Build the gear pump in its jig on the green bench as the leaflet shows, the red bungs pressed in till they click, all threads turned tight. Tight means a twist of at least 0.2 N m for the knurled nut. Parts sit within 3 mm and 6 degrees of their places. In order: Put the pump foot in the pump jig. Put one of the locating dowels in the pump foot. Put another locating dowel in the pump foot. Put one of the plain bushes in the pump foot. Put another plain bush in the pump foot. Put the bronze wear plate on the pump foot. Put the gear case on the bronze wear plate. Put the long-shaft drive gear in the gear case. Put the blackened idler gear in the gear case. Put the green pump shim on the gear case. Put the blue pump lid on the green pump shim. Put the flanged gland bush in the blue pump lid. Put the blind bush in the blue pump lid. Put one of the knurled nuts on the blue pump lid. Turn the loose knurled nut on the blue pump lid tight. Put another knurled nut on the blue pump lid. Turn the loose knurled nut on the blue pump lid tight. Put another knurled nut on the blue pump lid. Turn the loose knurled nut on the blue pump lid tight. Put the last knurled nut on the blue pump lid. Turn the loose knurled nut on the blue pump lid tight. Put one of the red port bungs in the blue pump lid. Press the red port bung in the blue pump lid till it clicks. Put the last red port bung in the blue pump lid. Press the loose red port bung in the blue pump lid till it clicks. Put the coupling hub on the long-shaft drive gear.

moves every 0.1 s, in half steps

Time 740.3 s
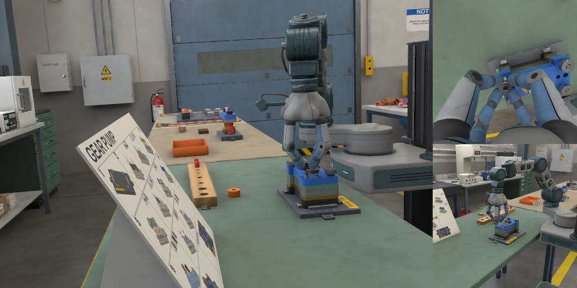C509 R547548493501600502582499557019t500482657i520500657m500520657r482500657e566471560

R500504500i482501491m502481490r516501492
R500508500i482501491m502481490r516501492
R500510500i482501491m502481490r516501492
R500508500i482501491m502481490r516501492
R500508500i482501491m502481490r516501492
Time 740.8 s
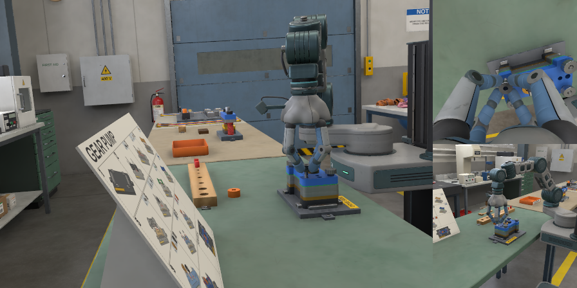C509 R547549493501600502582499557019t500482657i520500657m500520657r482500657e566471560

R500510500i482501491m502481490r516501492
R500512500i482501491m502481490r516501492
R500510500i482501491m502481490r516501492
R500508500i482501491m502481490r516501492
R500506500i481501490m502481490r515501492
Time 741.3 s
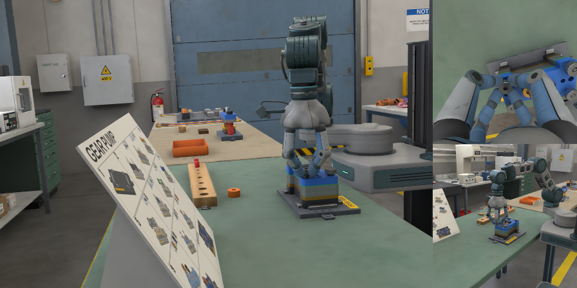C509 R547552493501600501582499557019t500482657i520500657m500520657r482500657e566472559

Ri482501491m502481490r515501492
Ri482501491m502481490r515501492
Ri482501491m502481490r515501492
Ri482501491m502481490r515501492
R500504500500524500500t501510495i482501491m502482490r514501493
R497502501497568501500i483501491m502482490r514501493
R497500501497602501500t501509496i483501492m502483491r513501494
R497500501500614500500i484501492m502483492r513501494
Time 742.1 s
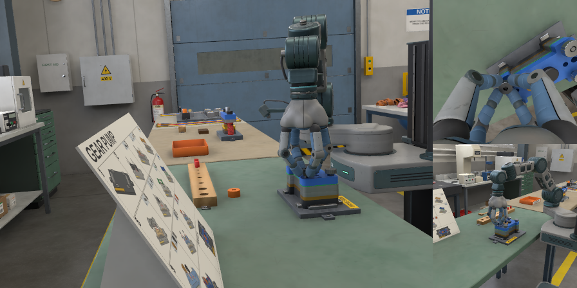C509 R547552493500600500598500518019t500481657i520500657m500520657r482500657e566471560

R498500499500614500500i484501492m502483492r513501494e502508501
R498500499500614500500i484501492m502483492r513501494
R498500499500614500500i484501492m503483492r512501494
R498502499500614500500i484501492m503483492r513501494
R498500499500614500500i484501492m503483492r512501494
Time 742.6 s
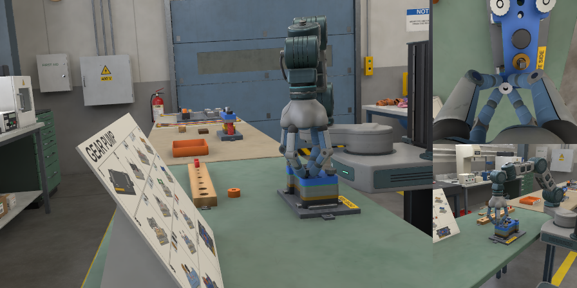C509 R546552493500600500565500424020t500481657i521500657m500520657r482500657e566472561

R499500497500614500500i484501492m503484492r512501494
R499500497500614500500i484501492m503484492r512501494e501508498
R499500497500614500500i484501492m503484492r512501494
R499500497500614500500i484501492m503484492r512501494
R499502497500612500500i484501492m503484492r512501494
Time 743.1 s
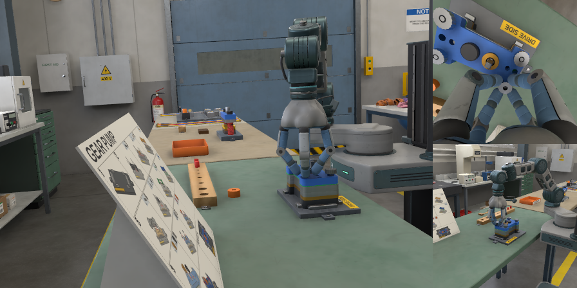C509 R546552493500600500467500406020t500481658i520500657m500519657r482500657e566472561

R499500497500612500500i484501492m503484492r512501494
R498500496500614500500i484501492m503484492r512501494
R498500496500614500500i484501492m503484492r512501494e500508500
R498500496499614502500i484501492m503484492r512501494
R498500496499614502500i484501492m503485492r513501493
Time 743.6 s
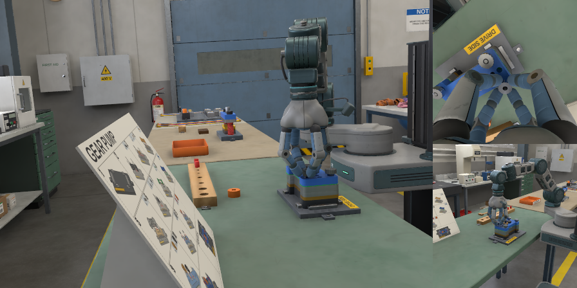C509 R547552493500600501402500480020t500481658i520500657m500519657r481500657e567473560

R498500496500614500500i484501492m503485492r513501493
R498500496498614499500i484501492m503485492r513501493
R497500498499614502500i485501492m503484492r513501493e502504501
R497500498499614502500i485501492m503484492r514501493
R497500498500614500500i485501493m503484493r513501494
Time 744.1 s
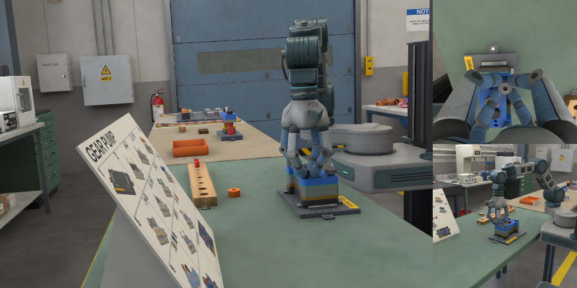C509 R547552493500600500433500574020t500481657i520500657m500520657r481500657e567473561

R497500498500614500500i485501493m503484493r514501494
R497500498500614500500i485501493m503484493r514501494e500508500
R497500498499590502500t500505498i492500497m501492496r507500497
R497502498499544502500t500499500i500500499m500500499r500500499
R497502498500512500500t500497500i502500500m500502500r498500500
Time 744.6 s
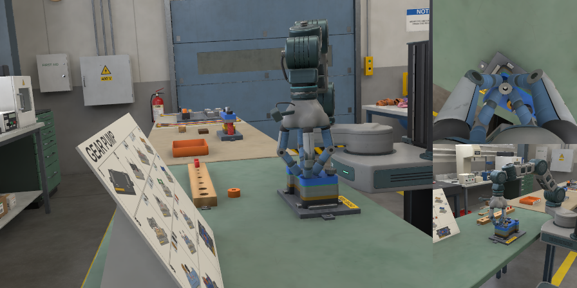C509 R547552493500600500507500600020t500481657i520500657m500521658r481500657e567474561

Rt500495500i504500500m500503500r496500500
Rt500493500i507500500m500505500r494500500
Ri505500500m500506499r494500499
Rm500503500r496500500
Rr499500500
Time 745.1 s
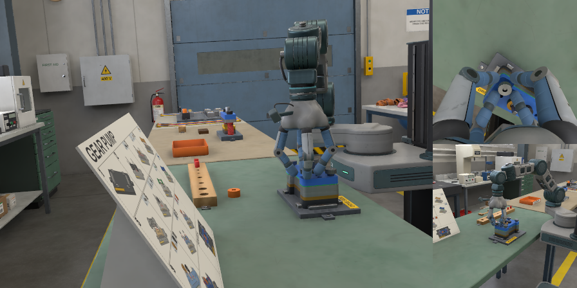C509 R546552493501600500509500600035t500473658i526500657m500527657r473500657e567474560

R500496500500474500500
R500492500500426500500i500500501
R499492502500390500500
R499496502500380500500e501498503
R500498500498378499500
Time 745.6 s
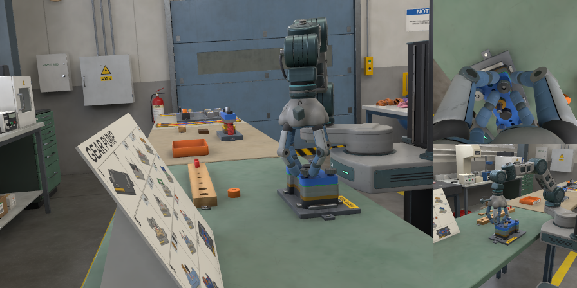C509 R546551493500600500444500583035t500473658i527500658m500527658r473500657e567473561

R502500501498378499500
R500500500500378500500
R500500500500378500500e499500497
R500500500500378500500
R500500500500380500500
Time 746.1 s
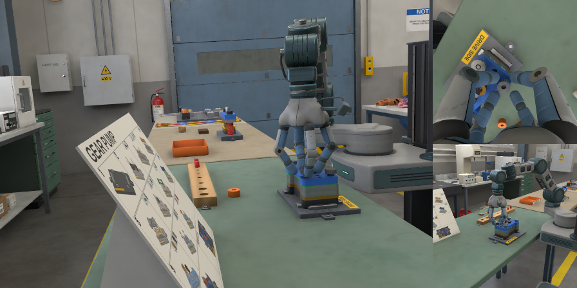C509 R546551493501600500401501486035t500473658i527500658m500527658r473500657e566473561

R500500500500380500500
R500500500500378500500e502502501
R500500500500378500500
R500500500500378500500
R500500500500378500500
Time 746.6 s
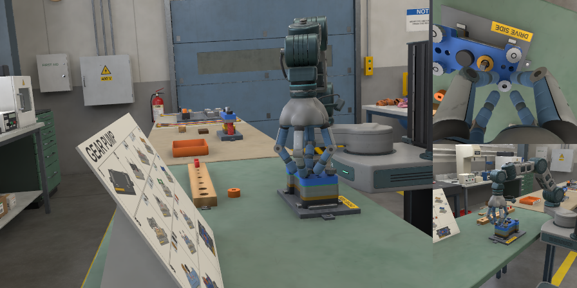C509 R546551493500600500469500405035t500473658i527500658m500527658r473500657e566472560

R500500500500378500500e502504501
R500498500500378500500
R500500500500378500500
R500500500500380500500
R502500501500380500500
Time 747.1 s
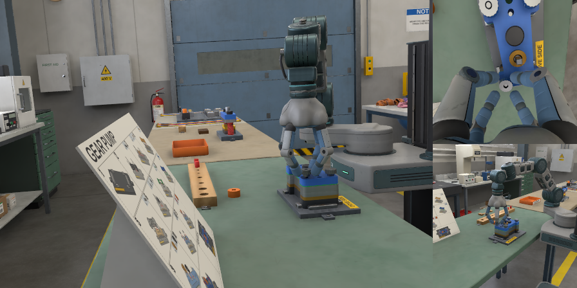C509 R546551493500600500563500423035t500473658i527500658m500527658r473500657e566472560

R499498502500378500500
R500500500500378500500e502502501
R500500500498378499500
R502500501498378499500
R500502500500378500500
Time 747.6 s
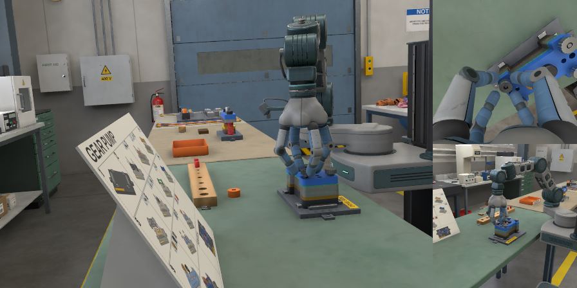C509 R546551493501600500594499533035t500473658i527500658m500527658r473500657e566471560

R500508500499378502500
R500508500499406502500e503504499
R499504502500454500500
R500500500500488500500
hold
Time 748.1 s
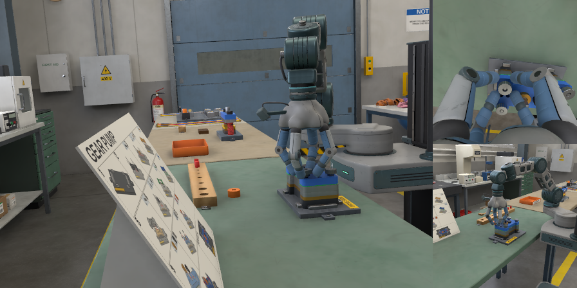C509 R546552493500600500554500584035t500473658i527500658m500527658r473500657e566471560

R500500500500500500500
hold
R500500500t500505500i494500500m500495500r504500501
hold
Rt500505500i494500500m500494500r505500500
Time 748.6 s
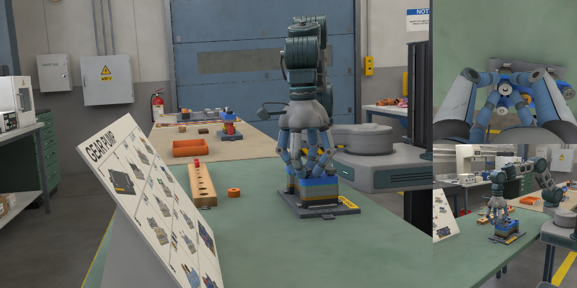C509 R546552493500600500554500584029t500476658i523500658m500524658r475500658e566471560

Rt500505500i494500500m500494500r506500500
Rt500505500i494500500m500499500r506500500
Rt500505500i499500499m500500499r501500500
Rt500501500i497500499m500496499r503500499
Rt500504498i491500496m500489496r509500496
Rt500507496i485500493m500483493r515500493
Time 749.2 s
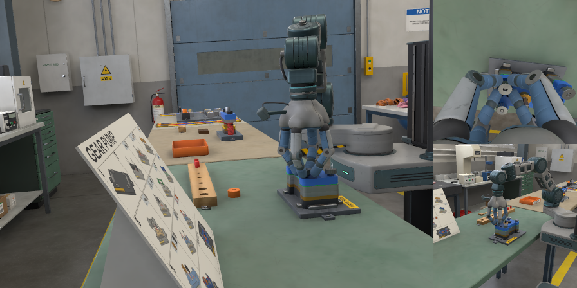C509 R546552493500600500554500584021t500482658i519500658m500522658r479500658e566471560

Rt500510495i482500491m500481491r518500491
R500500500500526500500
R500500500500574500500
R500500500500608500500
R500500500500620500500
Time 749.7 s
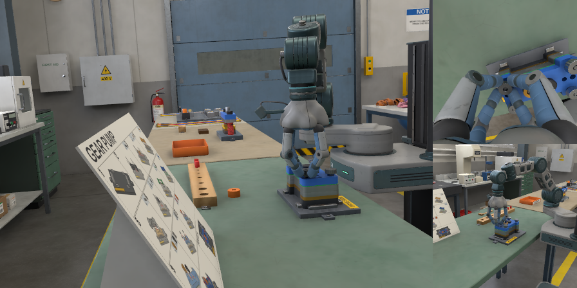C509 R546552493500600500586500551020t500482657i519500658m500521658r480500658e566471560

R501500498500622500500e502508501
R499500497500622500500
R499500497500622500500
R499500497500622500500
R500500496500622500500
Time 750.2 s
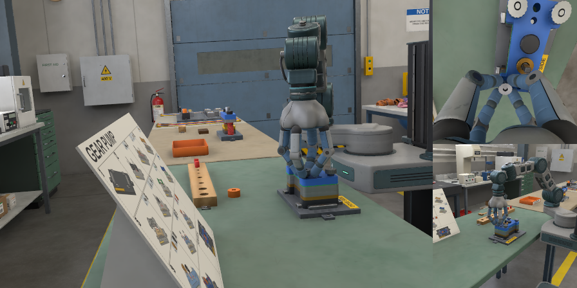C509 R546552493500600500577500437020t500482657i519500658m500521658r480500658e566472561

R499500495500622500500e501510498
R499500495500622500500
R498500496499622502500
R498500496500622500500
R496500495500624500500
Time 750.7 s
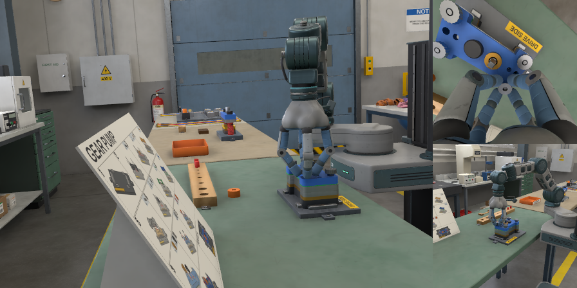C509 R547552493501600500477501403020t500482657i519500658m500520658r480500658e566472561

R496500495500622500500t500510495m500484492r516501492
R496500495499622502500e502506501
R495500497499622502500
R495500497500624500500
R495500497500624500500
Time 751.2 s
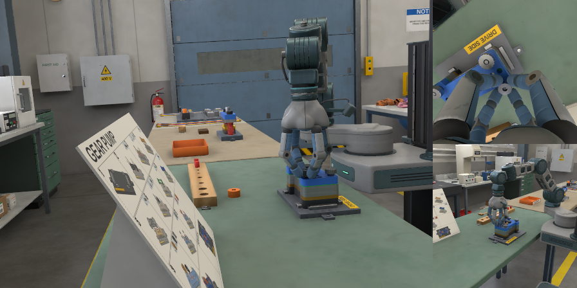C509 R547552493500600501406501467019t500481657i519500658m500520658r480500658e566473560

R497500498499622502500e503506502
R496500500499622502500
R496500500500622500500
R496500500500622500500
R496500500500622500500
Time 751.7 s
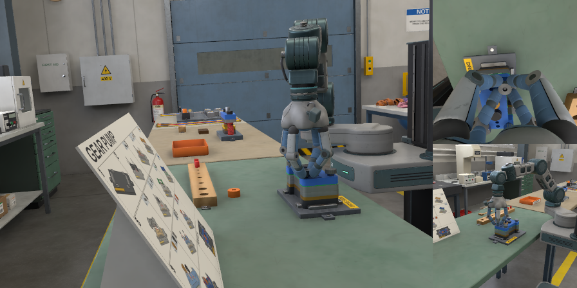C509 R547552493500600500437500577020t500482657i518500658m500520658r480500658e567474560

R497500501500624500500e499504502
R497500501500624500500
R497500501499596502500t500505497i491500496m500492496r509500496
R497500501500548500500t500499500i499500500m500499500r499500500
Rt500497500i502500500m500502500r498500500
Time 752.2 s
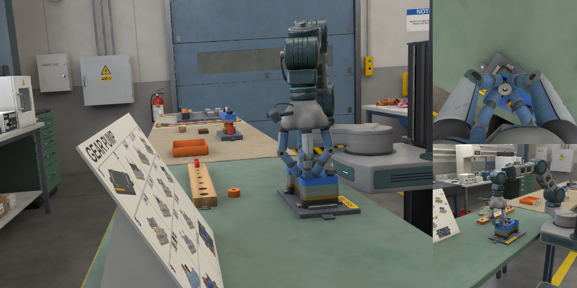C509 R546552493501600500510500600022t500481657i519500658m500522658r478500658e566474561

Rt500496500i504500500m500504500r496500500
Rt500493500i509500499m500507499r494500499
Rr494500499
Ri505500500m500502500r497500500
hold
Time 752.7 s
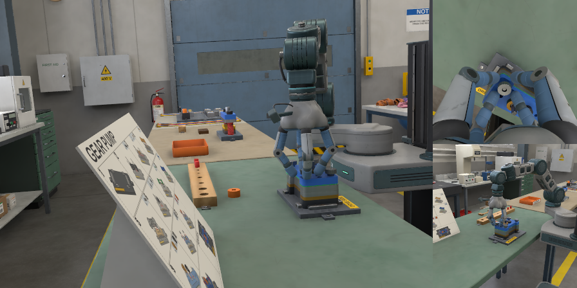C509 R546552493501600500509500600035t500473657i527500658m500528658r472500658e566474561

R503498499500474500500m500499500r501500500
R502492501499426502500e504502500
R500492500499392502500e505504503
R500496500500380500500
R500498500500378500500
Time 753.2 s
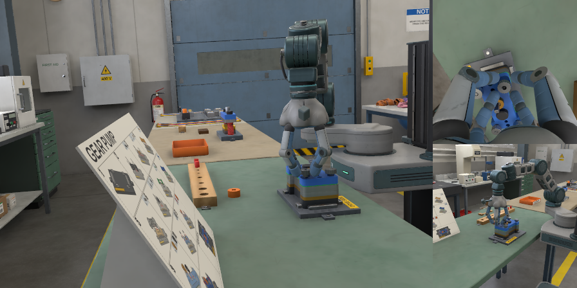C509 R546551493500600500436500577035t500473657i528500658m500527658r472500658e567474561

R500500500500378500500
R499500502500378500500
R498500499500378500500
R500500500500378500500e502504501
R500500500500378500500
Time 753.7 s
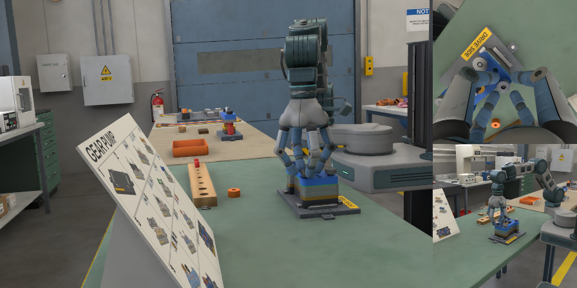C509 R546551493500600500403500476035t500473657i528500658m500527658r472500658e567473561

R502498501500378500500
R501500498500378500500
R500500500500378500500
R499500502500380500500e500504500
R500500500500380500500
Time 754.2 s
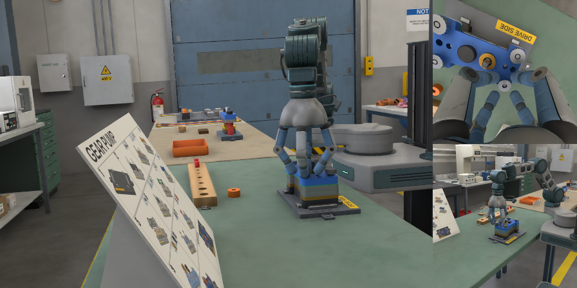C509 R546551493500600500479500402035t500473657i528500658m500527658r472500658e566472561

R502500501500378500500
R500500500500378500500
R500500500500378500500
R500500500500378500500
R500498500500378500500e502504501
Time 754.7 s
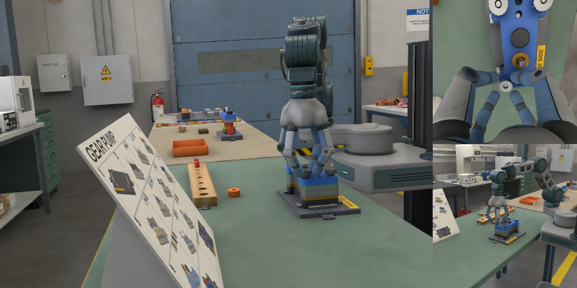C509 R546551493501600500579499438035t500473657i528500658m500527658r472500658e566471560

R500500500500378500500
R500500500500380500500
R500500500500380500500
R500500500499378502500
R502502501497378501500e502498504
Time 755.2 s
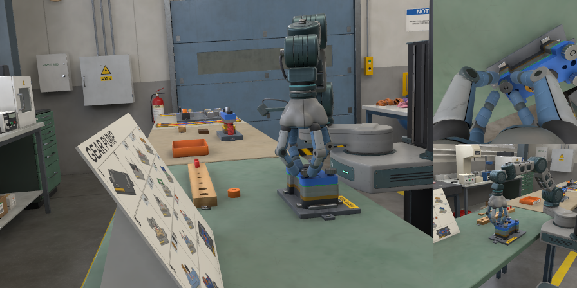C509 R546551493500600500590500543035t500473657i528500658m500527658r472500658e566471560

R500508500498378499500
R500508500500404500500
R500504500500452500500
hold
hold
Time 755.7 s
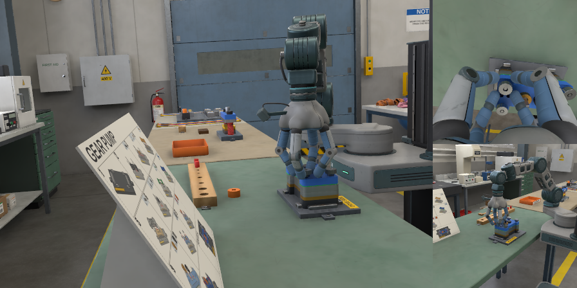C509 R546553493501600500554500584035t500473657i528500658m500527658r473500658e566471560

hold
Rt500504500i494500500m500495500r505500500
hold
Rt500504500i494500499m500495500r505500500
Rt500505500i494500499m500495500r505500500
Ri494500500m500499500r505500500
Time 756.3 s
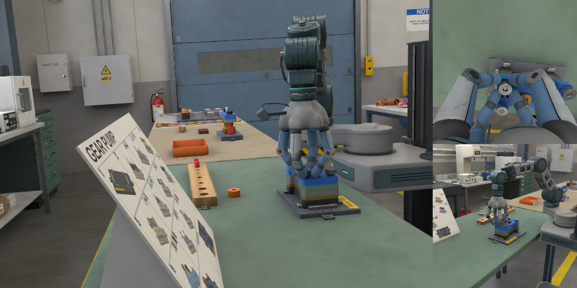C509 R546553493501600500555500584026t500477657i522500658m500523658r477500658e566471560

Rt500505500i495500500r505500500
Rt500505500i501500500m500500499r500500499
Rt500501499i496500498m500495498r505500498
Rt500504497i489500495m500488495r511500495
Rt500508495i483500492m500483492r517500492
R500500500500526500500t500509495i483500491m500483492r517500491
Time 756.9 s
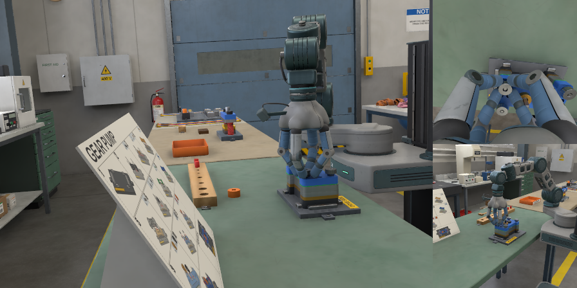C509 R546553493501600500557500582020t500482657i519500658m500521657r480500658e566471560

R500500500500574500500r517500492
R500500500500608500500t500508496e502508501
R500498500502620501500i484500492
R501498498502622501500
R499500497500622500500
